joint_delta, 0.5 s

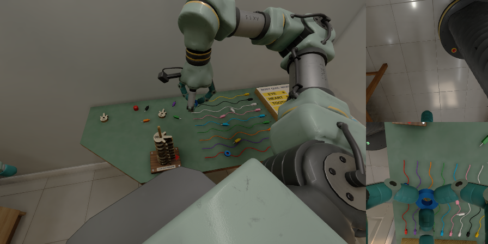R joints 103 60 -81 130 -117 126 -103, 357 -271 266, 1 0 -100, 65 -76 1, 20, tips 0 -19 132, 15 8 132, -15 8 132. L joints 125 54 -94 126 -101 120 -58, 348 240 339, 0 0 -100, 0 -100 0, 142, tips 0 82 147, 71 -41 147, -71 -41 147. Torso joints 328. Base. Head -34 50. Camera 88 -44 598, 53 -36 -77, -56 -83 0

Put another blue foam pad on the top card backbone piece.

R483285551480525494705485t500502499i497498498m503499499 L500500501501501500501500 B500500500
